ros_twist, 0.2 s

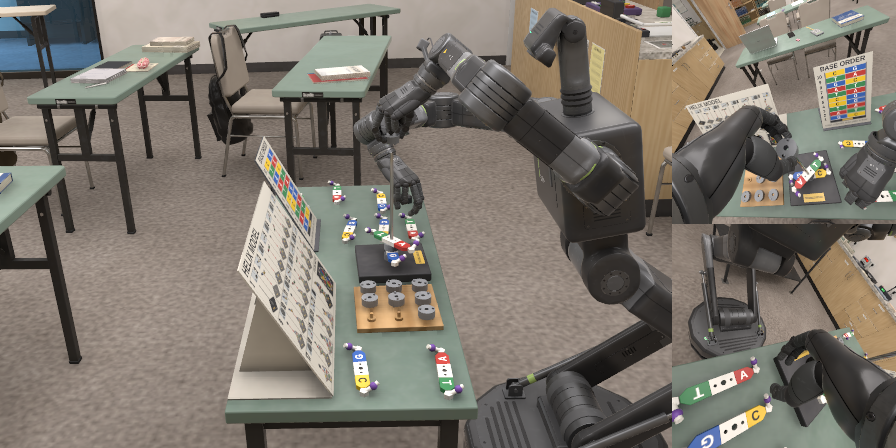R 417 -171 98, -1 0 -100, -67 74 0, 38, tips 15 20 124, 24 73 125, 6 73 125, -10 40 66, -21 39 60. L 461 -28 338, 9 -29 -95, -96 -29 0, 27, tips 15 -25 124, 24 -66 125, 6 -67 125, -10 -43 56, -22 -42 51. Base. Camera 553 1537 821, 2 -91 -41, -100 -1 -3

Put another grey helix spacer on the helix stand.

right_twist: {linear: {x: -0.013, y: -0.012, z: -0.009}, angular: {x: -0.01, y: -0.03, z: 0.72}}
right_gripper: {position: 0.039}
right_thumb: {thumb_x: 0.000, thumb_y: 0.000, thumb_z: 0.000}
right_index: {index_x: 0.000, index_y: 0.000, index_z: 0.000}
right_middle: {middle_x: 0.000, middle_y: 0.000, middle_z: 0.000}
right_ring: {ring_x: 0.000, ring_y: 0.000, ring_z: 0.000}
right_little: {little_x: 0.000, little_y: 0.000, little_z: 0.000}
left_twist: {linear: {x: -0.002, y: -0.009, z: -0.047}, angular: {x: 0.00, y: 0.00, z: 0.00}}
left_gripper: {position: 0.012}
left_thumb: {thumb_x: 0.000, thumb_y: 0.000, thumb_z: 0.000}
left_index: {index_x: 0.000, index_y: 0.000, index_z: 0.000}
left_middle: {middle_x: 0.000, middle_y: 0.000, middle_z: 0.000}
left_ring: {ring_x: 0.000, ring_y: 0.000, ring_z: 0.000}
left_little: {little_x: 0.000, little_y: 0.000, little_z: 0.000}
cmd_vel: {linear: {x: 0.000, y: 0.000}, angular: {z: 0.00}}
